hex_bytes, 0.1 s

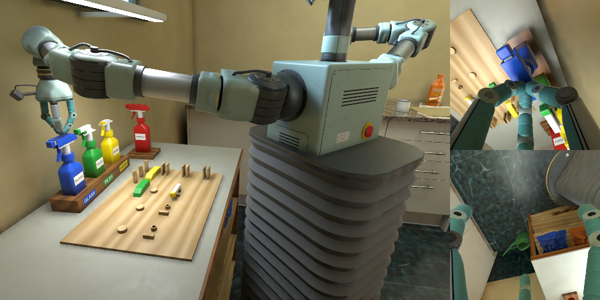R 447 182 1164, 0 100 0, -83 0 -55, 142, tips 0 -82 147, 71 41 147, -71 41 147. L -486 240 763, 0 100 0, -99 0 10, 0, tips 0 8 146, 6 -2 146, -5 -2 146. Base. Camera 494, 1 36 93, 100 -2 0

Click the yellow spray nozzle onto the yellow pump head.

7F97FE8028008008000008008008008008008008008008007E47B77CF7FD7FF7E3FFF80081380780F7F880D7F17F380D800800800
